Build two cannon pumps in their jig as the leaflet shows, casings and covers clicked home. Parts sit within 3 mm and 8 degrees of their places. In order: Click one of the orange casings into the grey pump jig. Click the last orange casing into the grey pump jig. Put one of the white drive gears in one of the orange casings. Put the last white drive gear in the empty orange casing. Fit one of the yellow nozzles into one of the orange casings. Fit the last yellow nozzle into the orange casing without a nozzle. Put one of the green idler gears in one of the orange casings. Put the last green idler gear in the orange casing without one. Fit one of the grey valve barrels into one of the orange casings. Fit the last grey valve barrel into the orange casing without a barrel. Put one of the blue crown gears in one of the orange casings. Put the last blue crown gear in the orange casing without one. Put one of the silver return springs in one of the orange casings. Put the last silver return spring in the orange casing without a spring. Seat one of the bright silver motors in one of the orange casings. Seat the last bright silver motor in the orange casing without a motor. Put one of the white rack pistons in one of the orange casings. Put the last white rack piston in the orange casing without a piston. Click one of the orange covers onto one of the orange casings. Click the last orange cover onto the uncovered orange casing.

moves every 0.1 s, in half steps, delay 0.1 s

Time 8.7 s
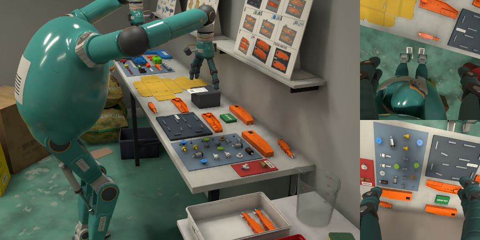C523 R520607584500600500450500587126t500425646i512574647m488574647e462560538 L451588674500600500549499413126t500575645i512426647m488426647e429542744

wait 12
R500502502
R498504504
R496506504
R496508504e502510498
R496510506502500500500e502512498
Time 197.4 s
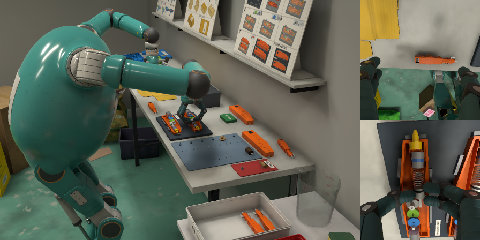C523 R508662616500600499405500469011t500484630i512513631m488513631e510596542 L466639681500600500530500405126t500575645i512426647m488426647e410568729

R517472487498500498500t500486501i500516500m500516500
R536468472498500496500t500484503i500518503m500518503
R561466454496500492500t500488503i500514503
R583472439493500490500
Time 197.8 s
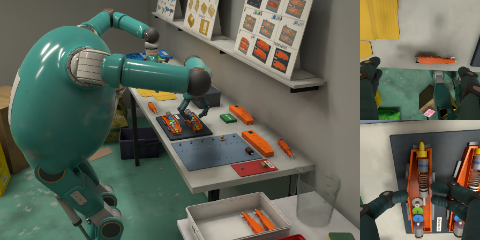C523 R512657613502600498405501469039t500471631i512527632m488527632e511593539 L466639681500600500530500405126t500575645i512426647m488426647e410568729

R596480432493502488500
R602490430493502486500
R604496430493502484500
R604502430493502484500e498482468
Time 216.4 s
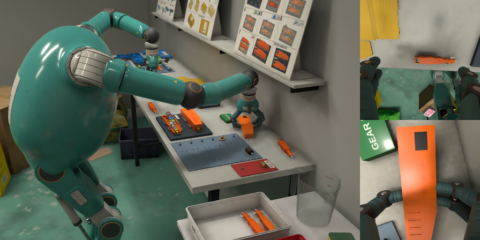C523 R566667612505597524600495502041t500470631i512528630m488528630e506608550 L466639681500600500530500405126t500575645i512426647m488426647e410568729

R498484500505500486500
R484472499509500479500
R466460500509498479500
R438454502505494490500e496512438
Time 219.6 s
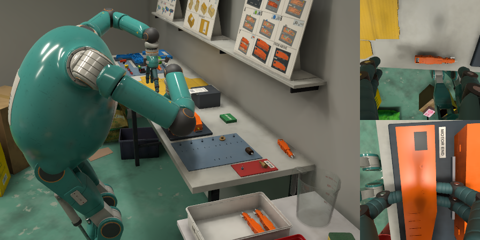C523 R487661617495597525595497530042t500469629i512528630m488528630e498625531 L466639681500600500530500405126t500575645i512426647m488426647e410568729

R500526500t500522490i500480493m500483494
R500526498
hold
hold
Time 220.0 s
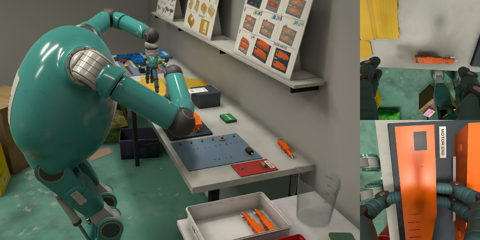C523 R487661617495597525595497530042t500468628i512527629m488527629e498625531 L466639680500600500530500405126t500575645i512426647m488426647e410568729

R500516500
R500508500
R500500500
R498494500
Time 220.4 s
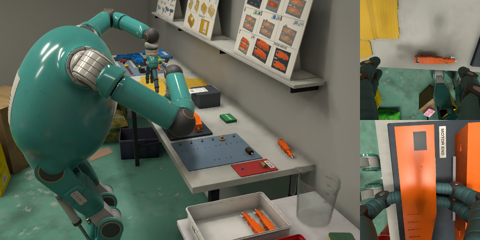C523 R487661617495597525595498530042t500468629i512527629m488527629e498625531 L466639681500600500530500405126t500575645i512426647m488426647e410568729

R498494500
R498494500
hold
hold
Rt500512495i500490497m500491497
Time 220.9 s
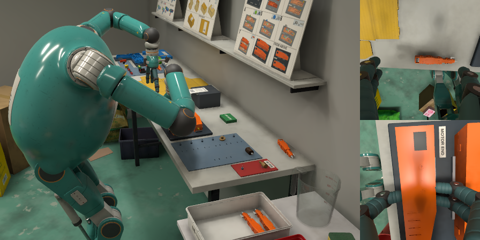C523 R487661617495597524595498530042t500469630i512527630m488528630e498625531 L466639681500600500530500405126t500575645i512426647m488426647e410568729

Rt500500499i500499500m500499500
Rt500499502i500501500m500501500
Rt500499503i500502500m500502500
Rt500497506i500503500m500503501
R500500500t500497506i500503501m500503502
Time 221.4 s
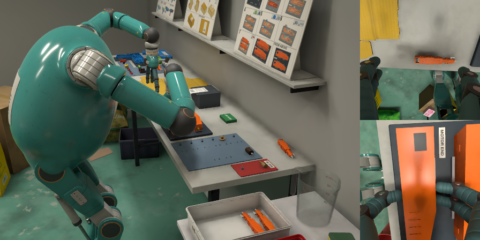C523 R487660617495597524595498530047t500466633i512530631m488530631e498625531 L466639681500600500530500405126t500575645i512426647m488426647e410568729

Rt500499503
Rt500501498i500504505m500504504
Rt500501496
hold
Rt500499499i500501501m500501501
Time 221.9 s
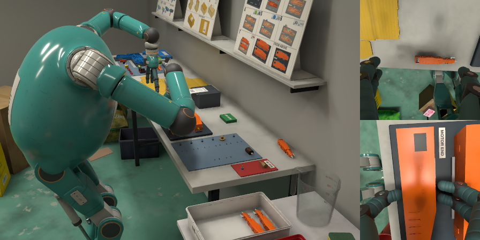C523 R487660617495597524595498530053t500465634i512535635m488535635e498625531 L466639681500600500530500405126t500575645i512426647m488426647e410568729

hold
R500498500t500499500
R500492500t500498501
R500480496
R497468490t500499501
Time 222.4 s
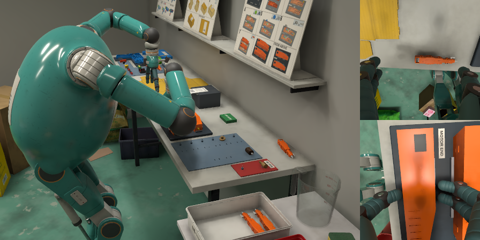C523 R487659617495597524595498530055t500463634i512536636m488536636e499624532 L466639681500600500530500405126t500575645i512426647m488426647e410568729

R493452476e515474487
R488438459500498500500e526448468
R485432447e526442458
R485432443500500500500e521438455
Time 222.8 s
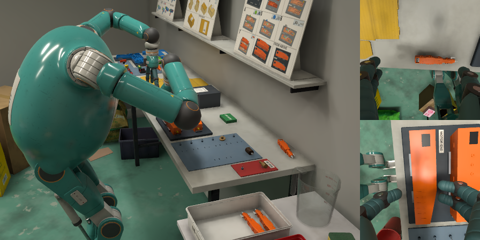C523 R485647610495597524595497531056t500463635i512536636m488536636e502618528 L466639681500600500530500405126t500575645i512426647m488426647e410568729

R485442451e518440459
R486454463e512454471
R491472476
R495488490498500502500
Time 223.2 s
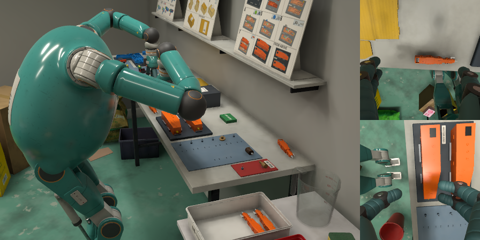C523 R482636600495597525595497531056t500463635i512536636m488536636e506606520 L466639681500600500530500405126t500575645i512426647m488426647e410568729

hold
R500500500
hold
hold
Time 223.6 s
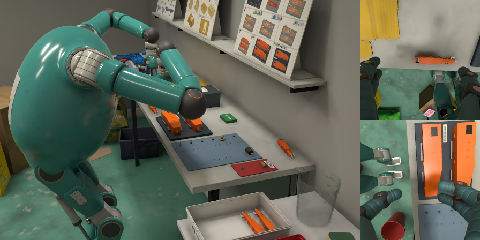C523 R482635600495597524595498531056t500463635i512536636m488536636e506605519 L466639681500600500530500405126t500575645i512426647m488426647e410568729

hold
hold
hold
hold
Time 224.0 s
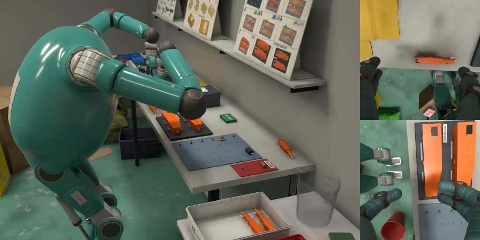C523 R482635600495597524595498531056t500463635i512536636m488536636e506605519 L466639681500600500530500405126t500575645i512426647m488426647e410568729

hold
hold
hold
hold
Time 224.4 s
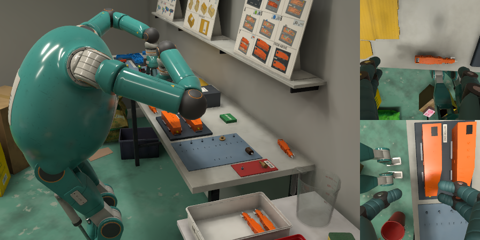C523 R482635600495597524595498531056t500463635i512536636m488536636e506605519 L466639681500600500530500405126t500575645i512426647m488426647e410568729

done
